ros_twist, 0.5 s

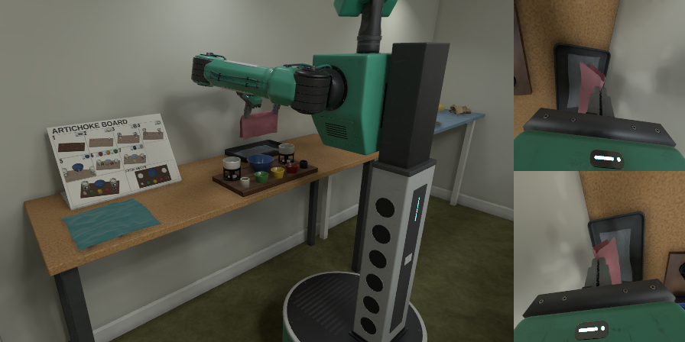R 675 -174 215, 40 -1 -92, -92 2 -40, 2. L 676 15 217, 40 -1 -92, 92 -1 40, 2. Base. Camera -582 999 523, 72 -60 -35, -64 -77 -1

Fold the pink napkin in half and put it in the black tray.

right_twist: {linear: {x: 0.099, y: 0.001, z: -0.064}, angular: {x: -0.02, y: -0.27, z: 0.00}}
right_gripper: {position: 0.003}
left_twist: {linear: {x: 0.100, y: 0.004, z: -0.063}, angular: {x: 0.00, y: -0.27, z: 0.02}}
left_gripper: {position: 0.000}
cmd_vel: {linear: {x: 0.000, y: 0.000}, angular: {z: 0.000}}
